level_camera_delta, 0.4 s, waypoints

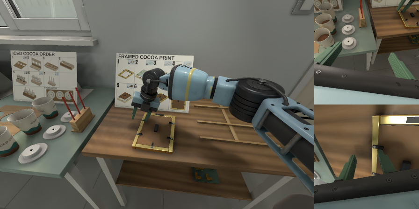R -81 385 429, -34 94 -1, 94 34 3, 50. L -418 233 98, 22 56 80, 91 18 -38, 110. Base. Camera 431, 0 58 81, 100 0 0

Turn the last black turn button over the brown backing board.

R501482499500500500540 L500500500 B500500500
